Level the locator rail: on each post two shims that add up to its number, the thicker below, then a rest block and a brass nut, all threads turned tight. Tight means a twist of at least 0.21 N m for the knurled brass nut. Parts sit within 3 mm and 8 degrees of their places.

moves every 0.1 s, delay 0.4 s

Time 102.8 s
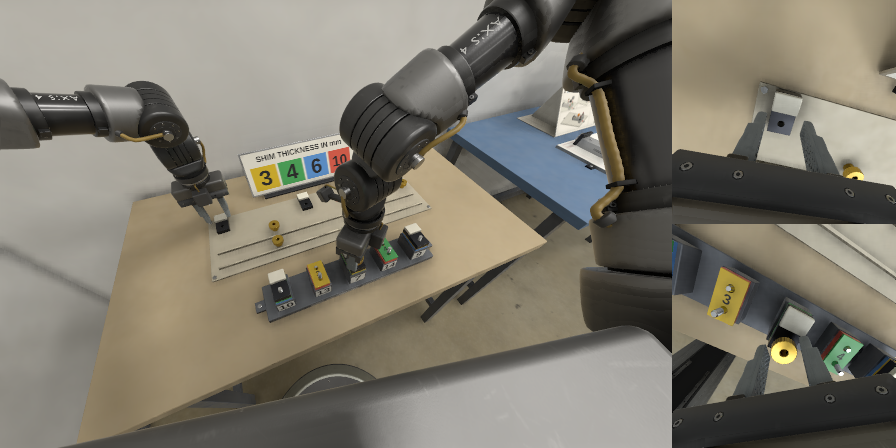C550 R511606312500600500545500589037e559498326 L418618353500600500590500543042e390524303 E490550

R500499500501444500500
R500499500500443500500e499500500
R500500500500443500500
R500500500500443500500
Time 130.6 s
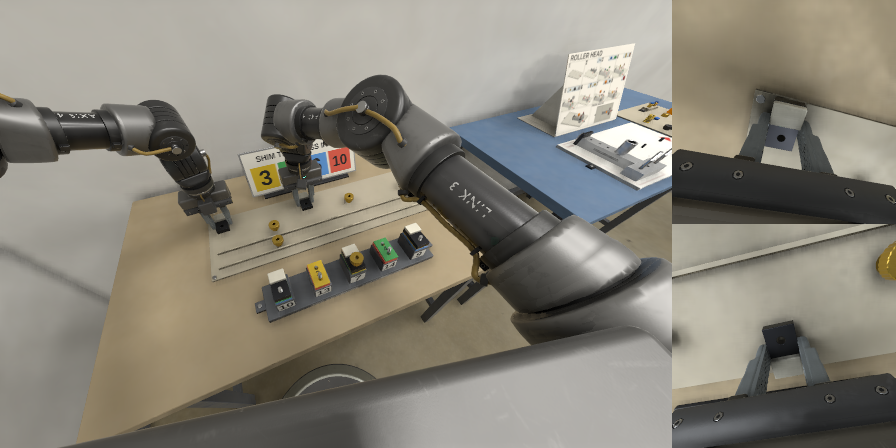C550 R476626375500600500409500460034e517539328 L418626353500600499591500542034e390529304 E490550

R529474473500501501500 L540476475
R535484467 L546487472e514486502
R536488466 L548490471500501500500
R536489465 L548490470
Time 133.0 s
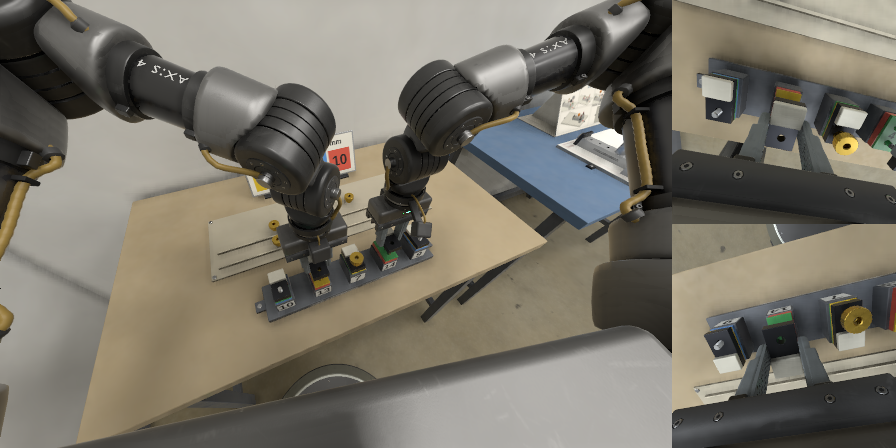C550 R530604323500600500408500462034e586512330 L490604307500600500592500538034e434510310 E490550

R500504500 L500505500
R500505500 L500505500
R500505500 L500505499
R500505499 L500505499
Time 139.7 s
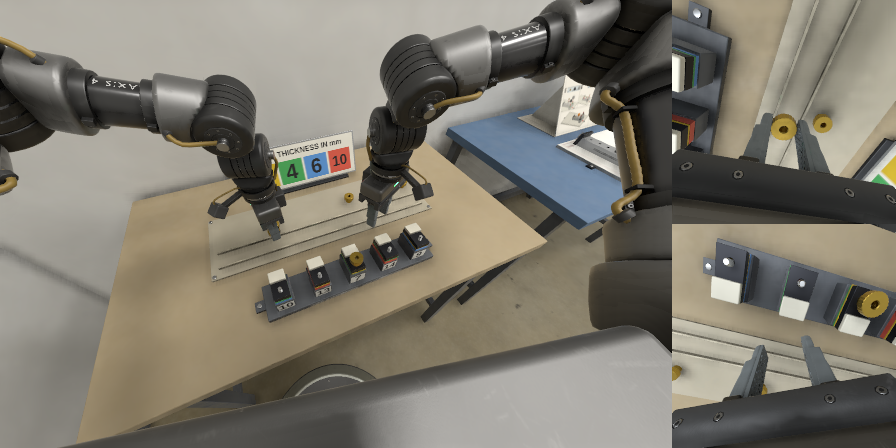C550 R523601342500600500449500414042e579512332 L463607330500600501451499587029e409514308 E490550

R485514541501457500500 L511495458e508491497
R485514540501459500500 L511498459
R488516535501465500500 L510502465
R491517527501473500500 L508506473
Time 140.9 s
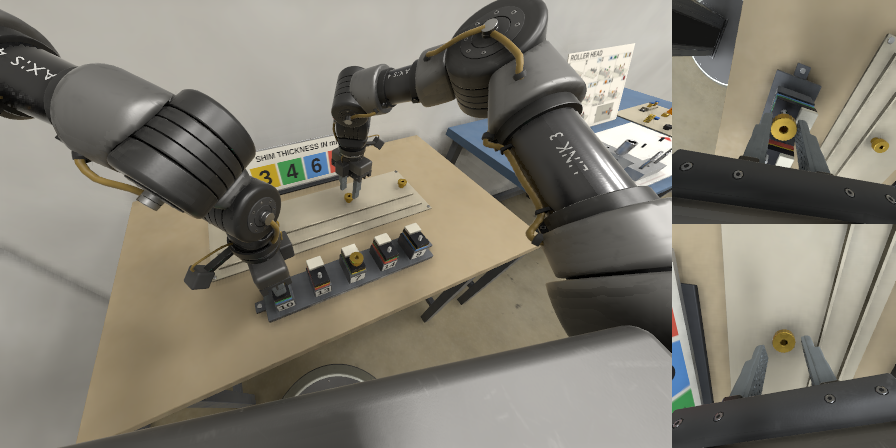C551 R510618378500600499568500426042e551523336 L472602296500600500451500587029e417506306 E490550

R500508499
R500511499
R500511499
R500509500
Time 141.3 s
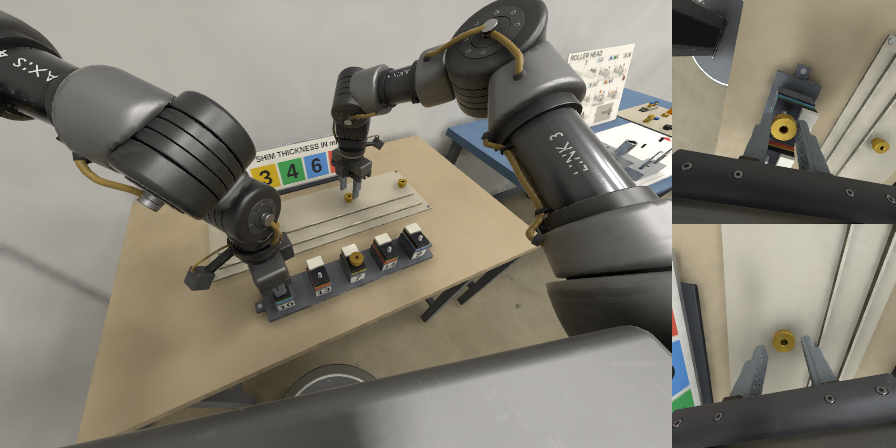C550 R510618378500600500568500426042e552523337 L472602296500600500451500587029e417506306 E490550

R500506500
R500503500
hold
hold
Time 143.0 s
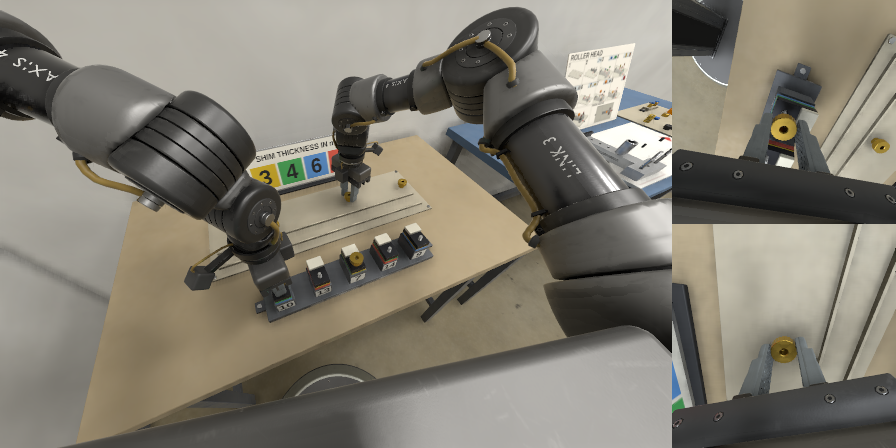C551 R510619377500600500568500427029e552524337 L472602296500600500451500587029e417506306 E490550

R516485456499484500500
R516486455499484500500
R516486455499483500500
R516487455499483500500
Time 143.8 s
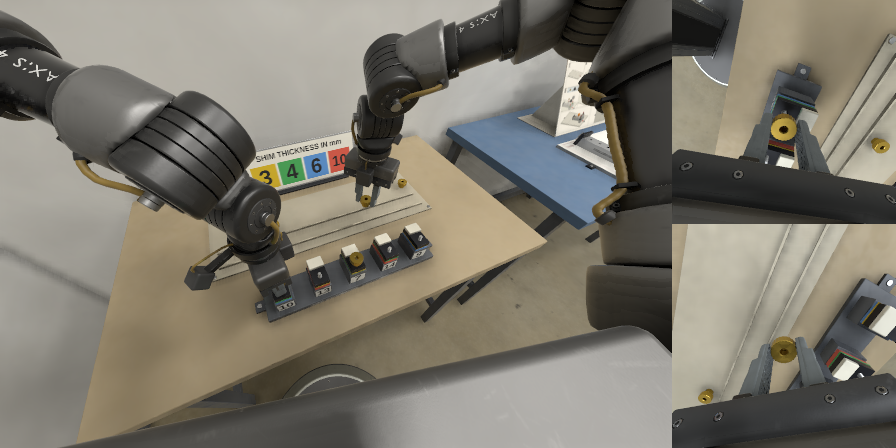C550 R520601350499600501590501455029e571503329 L472602296500600500451500587029e417506306 E490550

R512502463499486500500e511494493
R510505471499489500500e507499497
R506507482499493500500e502502501
R503509491e499504503
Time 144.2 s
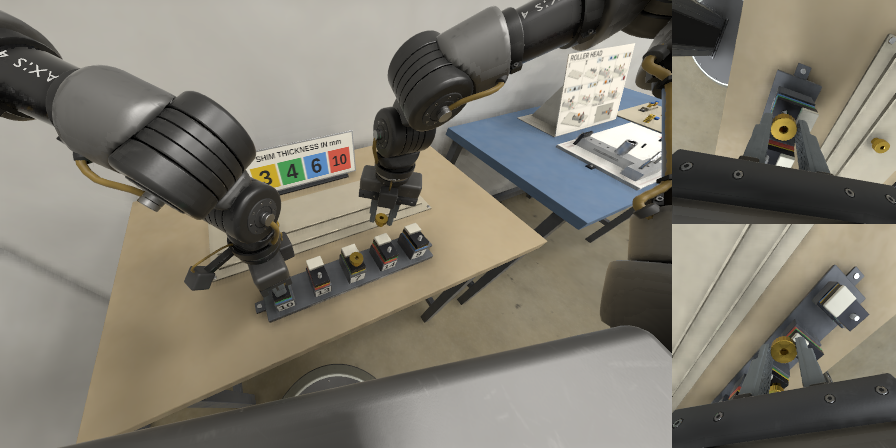C550 R528598329500600501598500481029e581496322 L472602296500600500451500587029e417507306 E490550

R501506496
R500502498500499500500
hold
hold
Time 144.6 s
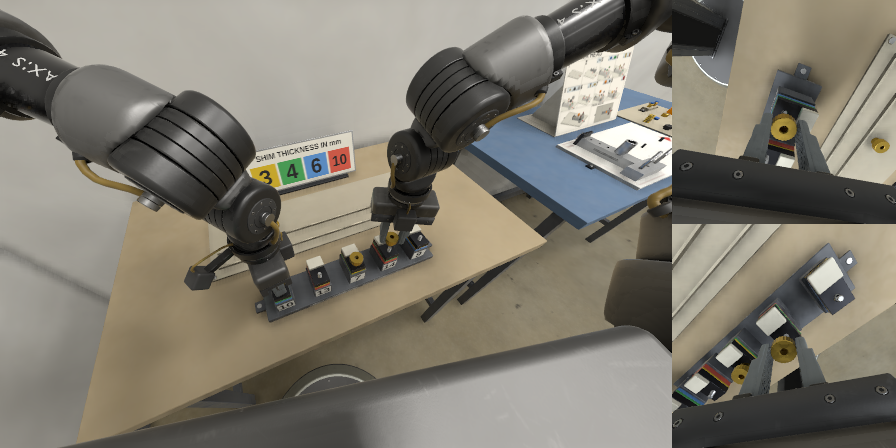C550 R531601320500600500600500492029e582496322 L472602296500600500451500587029e417506306 E490550

R500500500 L500500500
R501502501 L500502500
R501503501 L499503499
R501504500 L500504499
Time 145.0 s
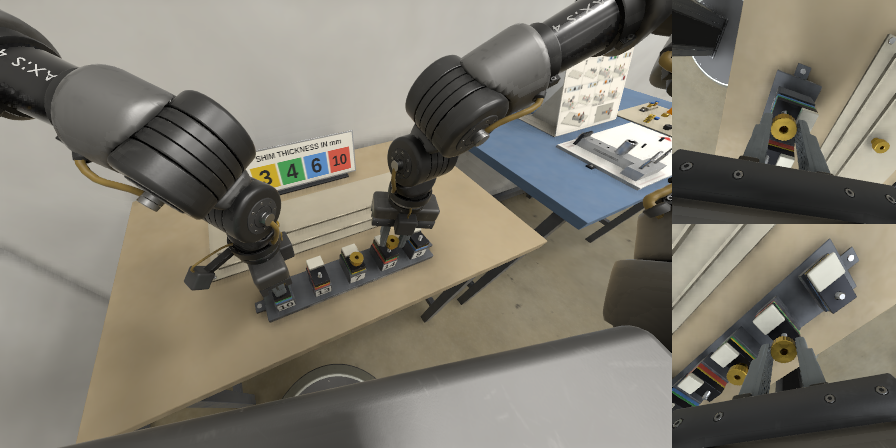C550 R531602320500600500600500493029e582497322 L472602296500600500451500587029e417506306 E490550

R500504500 L500504500
R500504500 L500504500
R500504500 L500504500
R500505500 L500505499
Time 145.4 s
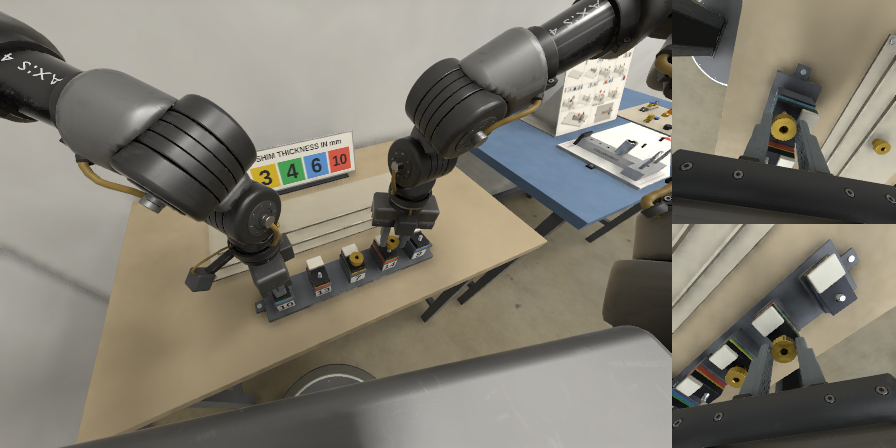C550 R531603320500600500600500493029e582498323 L472603296500600500451500587029e417507306 E490550

R500504499 L500504499
R500502499 L500502499
hold
hold
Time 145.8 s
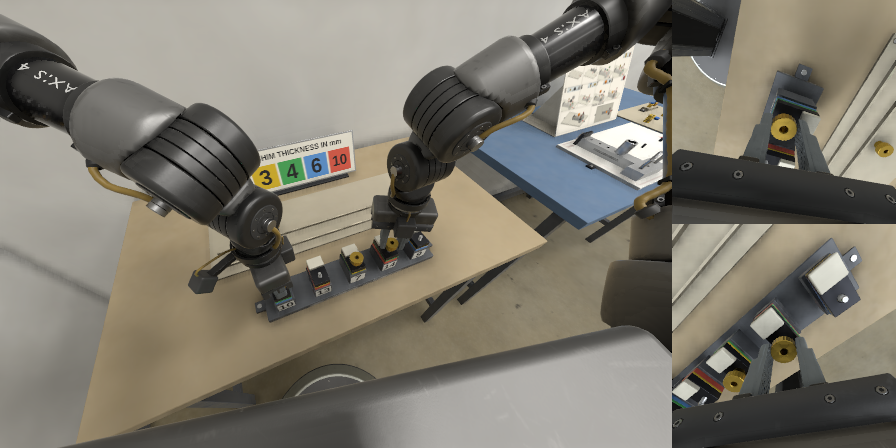C550 R531605320500600500600500493029e582499324 L472605296500600500451500587029e418509307 E490550

R500502500500523500500 L500501499499523500500
R500502500500545500500e499499500 L500501499499546500500e500501501
R501502500500555500500 L500501499500555500500
R501501500500557500500 L500501499500556500500
R501501500500557500500e498499499 L500501499499557501500
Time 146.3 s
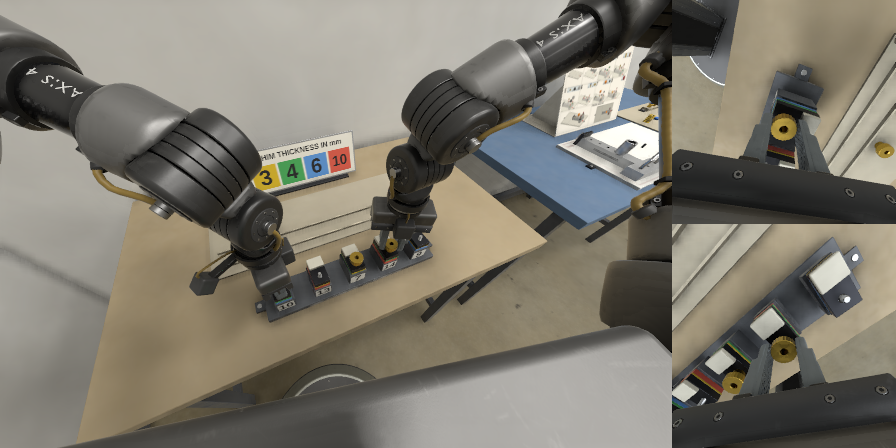C550 R531605320500600500599500490029e582499324 L472605296500600501454499589029e418510308 E490550

R501501500500556500500 L500501498500557501500
R501501500500557500500e498498499 L500501498500557500500e501501501
R501501499500557500500 L500501498499557500500
R501501499500557500500e498498499 L500501498499557501500
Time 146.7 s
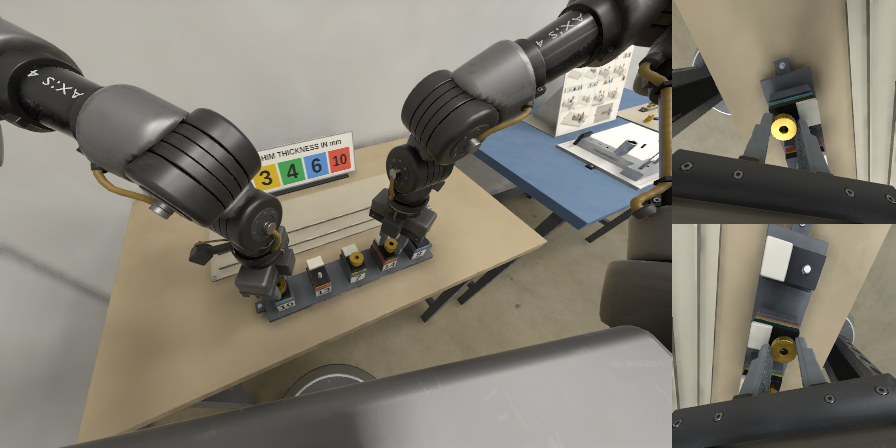C550 R531605320500600500563500422029e581499324 L472605296500600500531499595029e417510308 E490550

R501501499500557500500 L500501498500557501500
R501501499500557500500e498499499 L499501497500557500500
R501501499500556500500 L499501497499557501500
R501501499500556500500e498498499 L499501497499557501500e501501501
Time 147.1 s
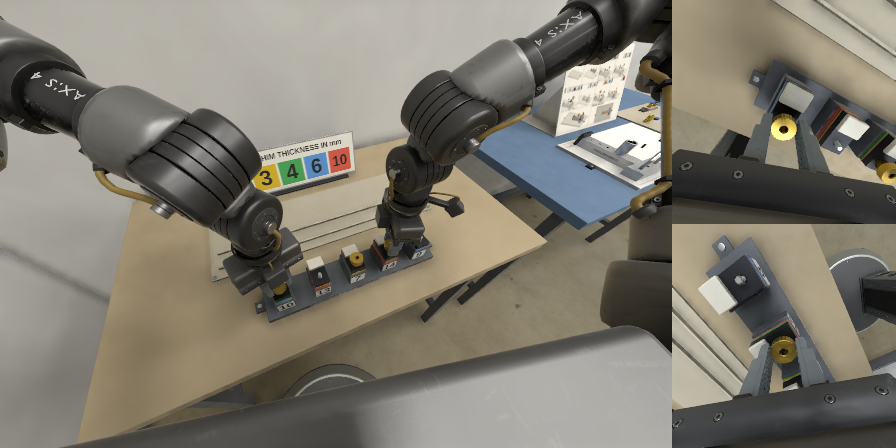C550 R531605320500600500486500401029e580498324 L472606296500600500591499542029e417511308 E490550

R501501499500557500500 L499501497499557501500
R501501499500557500500e504508504 L498501498500556501500
R501501499500557500500 L498501498500557501500
R501501499500556500500 L498501498500557501500
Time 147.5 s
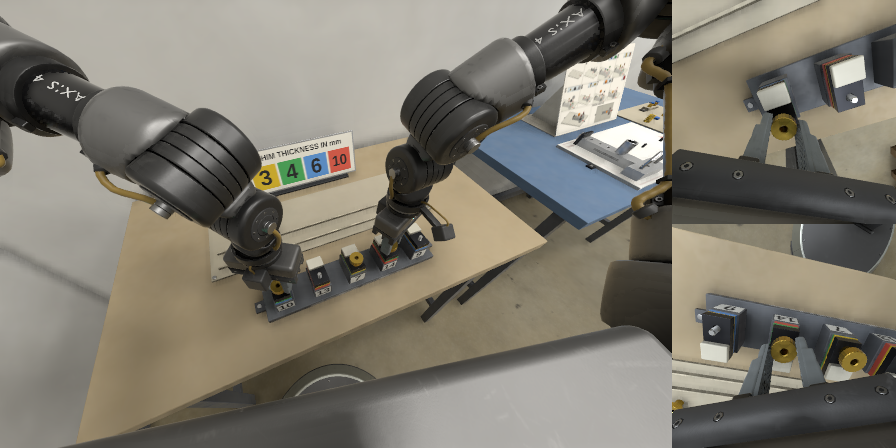C551 R531605320500600500418500443029e580497323 L472605296500600500592500462029e417512309 E490550

R501501499500557500500 L498501498500557501500e501501501
R500501499500556500500 L498501498500556501500
R500501499500556500500e499499500 L498501499500556501500
R500501499500556500500 L498501499500556501500
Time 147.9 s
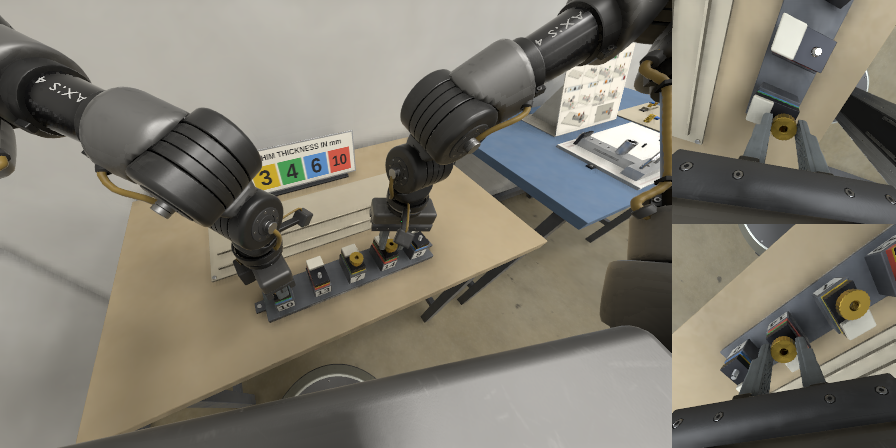C551 R531605320500600500402500521029e581499324 L472605296501600500535500406029e416513309 E490550

R500501499500557500500e499499499 L498501499500557501500
R500501499500556501500 L498501499500556501500
R500501499500557500500e499498499 L498501499500557501500e503492497
R500501499500556500500 L498501500500556501500e504486495
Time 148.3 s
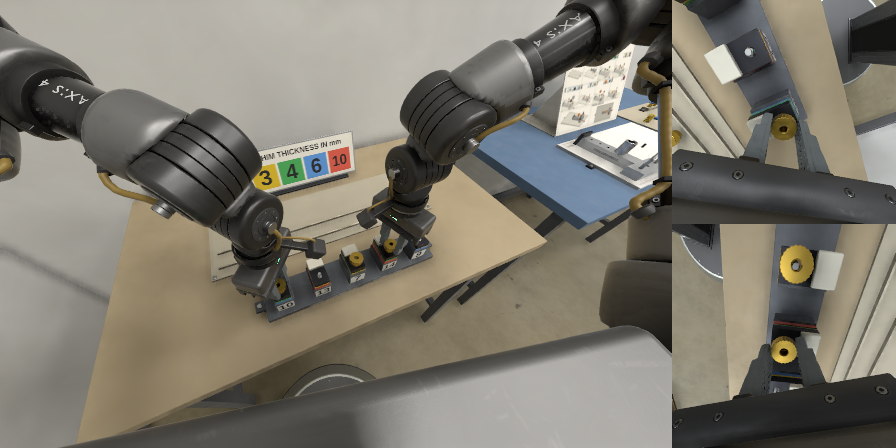C550 R531605320500600500449500586029e580498324 L472606296501600500455500411029e416514310 E490550

R500501499500553500500 L499501500500553500500
R500501499500533500500 L499501500500534500500
R500501499500513500500
hold
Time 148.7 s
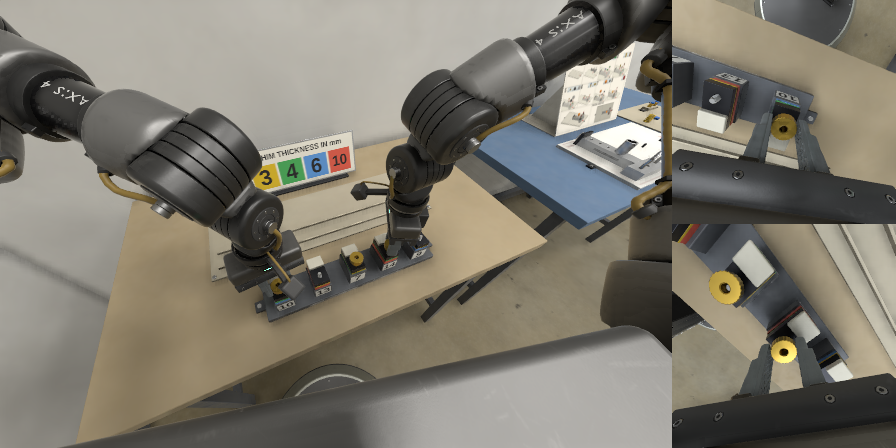C550 R531605320500600500528500596029e580498323 L472605296500600500404500472029e417512309 E490550

hold
R500500500 L500500500
hold
hold
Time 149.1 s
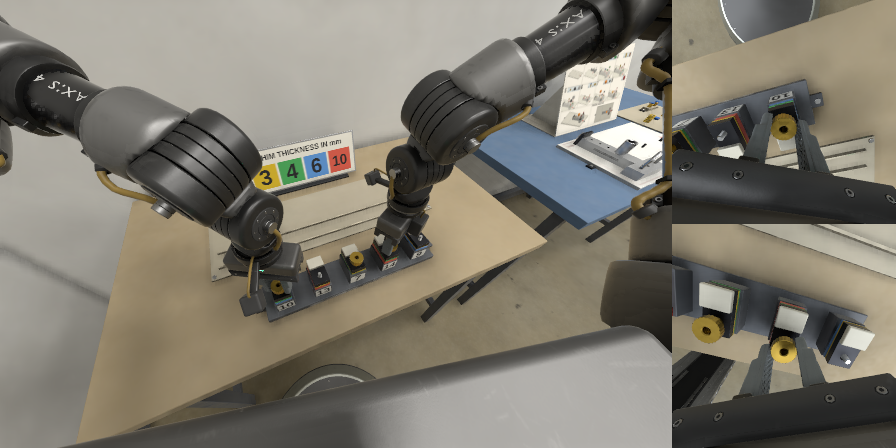C550 R531605320500600500563500578029e580498324 L472605296500600500401500511029e417512309 E490550

hold
R500500500500500500510 L500500500500500500510
R500500500500500500508 L500500500500500500508
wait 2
R500500500500499500500 L500500500500499500500
R500500500500481500500 L499500500501482500500
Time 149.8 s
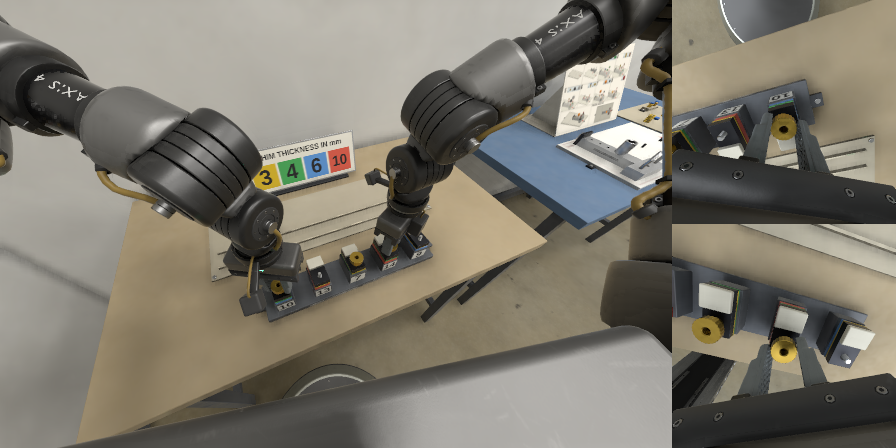C550 R531605320500600500563500578039e580498324 L472605296500600500401500511034e417512309 E490550

R500501499500459500500 L499501500501459500500
R500501499500447500500e501502501 L500500500500447500500
R500500500500444500500 L500500499499444500500
R500499500500443500500e500500500 L500500499500443500500e501496498
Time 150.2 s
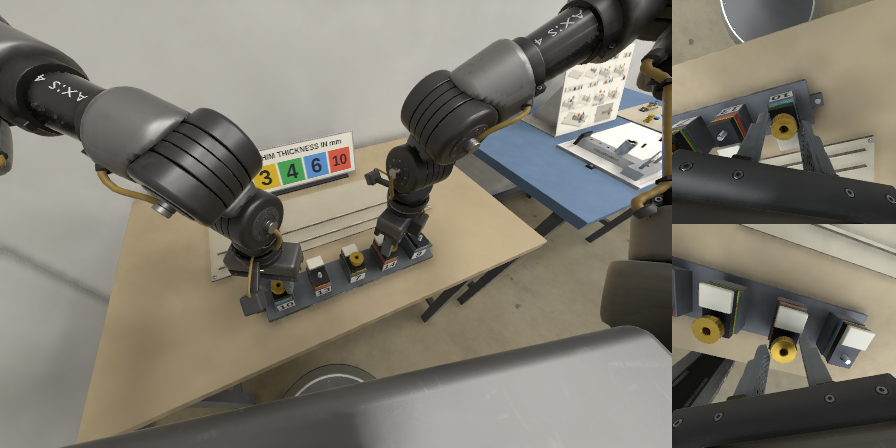C550 R531605320500600500554500584037e581498324 L472606296500600500400500501037e417512309 E490550

R500499500500443500500 L500500500500442500500
R500500500500443500500 L500499500500443500500
R500500500500443500500e500501501 L500499500500443500500e500497499
R500500500500443500500 L500500500500443500500
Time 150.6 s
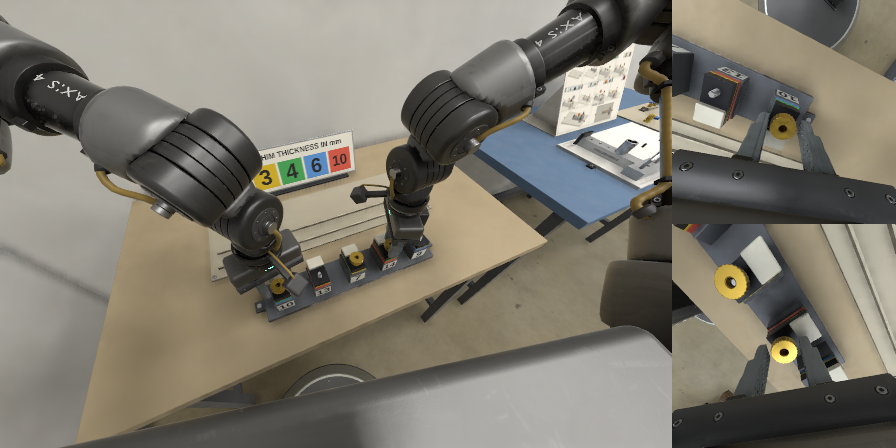C550 R531605320500600500478500597037e581499324 L472605296500600500430500429037e417511308 E490550

R500500500500443500500 L501500500500443500500
R500500500500443500500e500501501 L501500500500443500500e501497499
R500500500501443500500 L500500500501443500500
R500500500501443500500 L499500500501443500500
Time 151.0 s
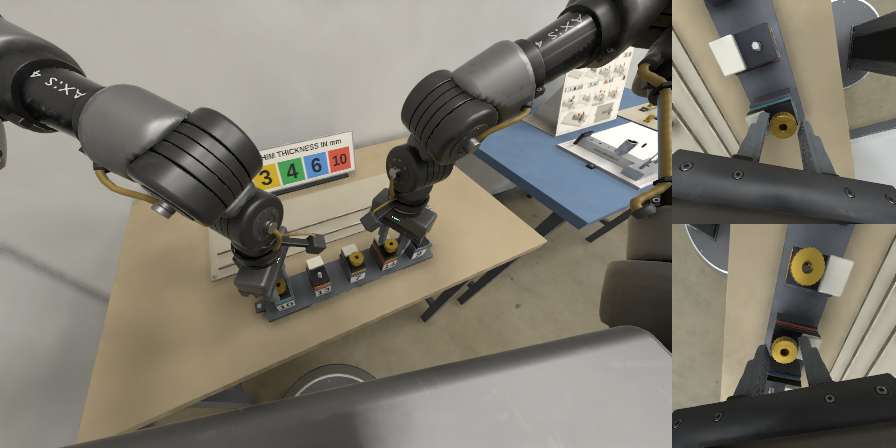C550 R531605320500600500413500548037e582499324 L472605296500600500506500400037e418510308 E490550

R500500499500443500500e501501500 L499500499500443500500
R500500500500444500500 L500500500500444500500
R500500500500444500500 L500500500500444500500e501496498
R500500500500443500500 L500500500500443500500
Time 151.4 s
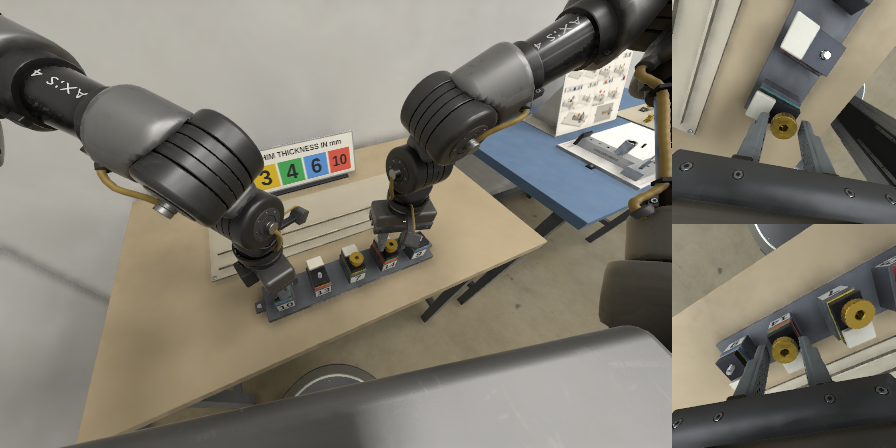C550 R531606320500600500403500477037e582500325 L472606296500600500571500430037e418509308 E490550

R500500500500443500500e502501501 L500500500500443500500
R500500500500443500500 L501500500500443500500
R500500500500443500500e500500500 L500500500500443500500e501496498
R500500500500443500500 L500500499500443500500
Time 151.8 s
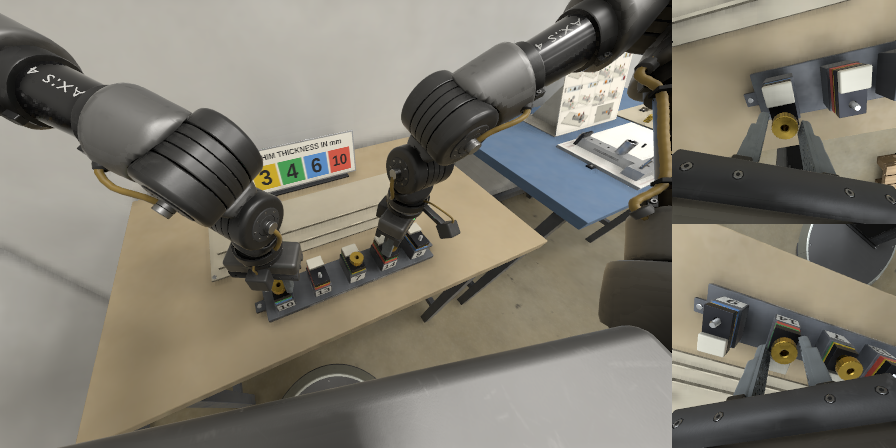C550 R531605320500600500460500408037e582501325 L472605296500600500599500516037e418508307 E490550

R500499500500443500500 L500499499500443500500
R500499499500443500500e501502501 L500499500500443500500
R500500500500444500500 L500500501500444500500
R500500500500444500500e499501501 L500500500500444500500e501497498
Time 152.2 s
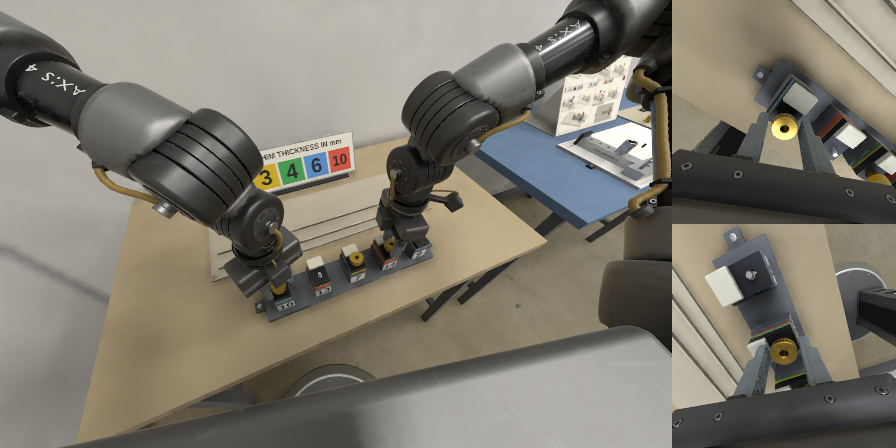C550 R531605320500600500542500409037e583502326 L472606296500600500554500584037e419507307 E490550

R500500500500445500500 L500500499500445500500
R500500500500462500500 L500500499500462500500
R500500499500484500500 L500500500500484500500
hold
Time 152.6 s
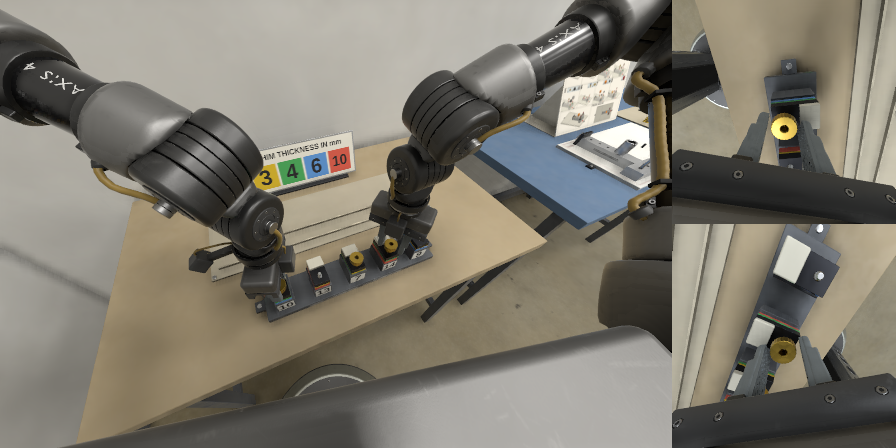C550 R531606320500600500595500470037e584503326 L472606296500600500474500597037e419507307 E490550

hold
R500500500500500500463 L500500500500500500463
hold
hold
